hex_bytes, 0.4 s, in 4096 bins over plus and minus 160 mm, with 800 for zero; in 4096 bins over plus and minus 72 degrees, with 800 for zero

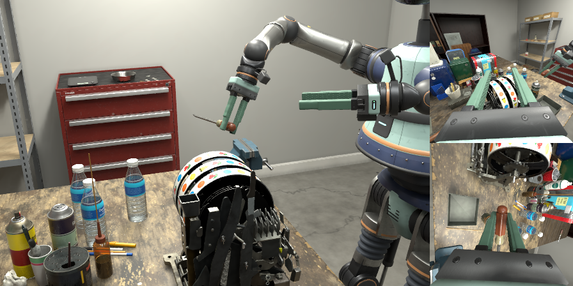R 29 398 1172, -36 86 -36, -83 -47 -29, 22. L 181 241 871, -96 8 28, 28 -3 96, 48. Camera 1540, -1 35 94, 100 2 0

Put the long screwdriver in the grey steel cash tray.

6EB4B5A798E4725625FFF80080080080080080067A
